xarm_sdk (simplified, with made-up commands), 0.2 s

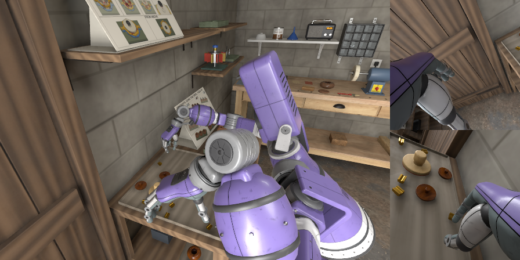R 615 -262 930, -1 1 -100, 64 77 0, 14, tips 15 26 124, 15 68 126, 6 43 74, -10 40 66. L 369 350 1202, 0 0 -100, -100 0 0, 96, tips 15 12 123, 21 -106 124, 4 -106 125, -13 -107 122. Base. Camera 258 654 1592, 20 -85 -49, -98 -22 -2
right.set_servo_cartesian([614.7, -262.2, 930.4, 180.0, -0.6, 140.3])
right.set_gripper_position(127)
right.move_thumb(15.1, 26.1, 124.3)
right.move_index(15.0, 67.7, 125.8)
right.move_middle(6.1, 43.3, 74.3)
right.move_ring(-9.9, 40.2, 66.0)
left.set_servo_cartesian([369.5, 350.0, 1202.3, 180.0, 0.1, -90.0])
left.set_gripper_position(850)
left.move_thumb(15.0, 12.0, 123.1)
left.move_index(21.1, -105.7, 124.2)
left.move_middle(4.0, -106.2, 125.3)
left.move_ring(-12.5, -106.9, 121.5)
base.move(0.0, 0.0, 0.0)

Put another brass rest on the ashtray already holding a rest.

right.set_servo_cartesian([653.1, -232.8, 915.4, 179.9, -0.1, 146.3])
right.set_gripper_position(125)
right.move_thumb(15.4, 26.3, 124.7)
right.move_index(14.8, 67.7, 125.8)
right.move_middle(6.5, 43.5, 74.6)
right.move_ring(-9.9, 40.2, 65.8)
left.set_servo_cartesian([369.6, 350.2, 1202.2, 180.0, 0.0, -90.0])
base.move(-0.1, 0.0, 0.0)
